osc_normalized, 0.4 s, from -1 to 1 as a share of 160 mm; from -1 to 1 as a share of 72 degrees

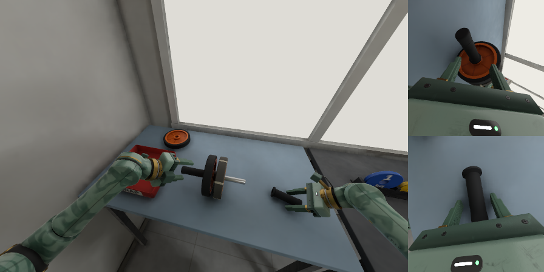R 485 -283 18, 22 63 -74, 95 -32 0, 62. L 463 145 143, 56 -56 -62, 40 -47 79, 65. Base. Head 10 38. Camera 149 15 571, 77 14 -62, 18 -98 0

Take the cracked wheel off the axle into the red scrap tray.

[0.000, 0.000, 0.000, 0.000, 0.000, 0.000, -0.13, 0.097, 0.134, -0.113, -0.164, 0.234, 0.112, -0.18, 0.000, 0.000, 0.000, 0.000, 0.000]
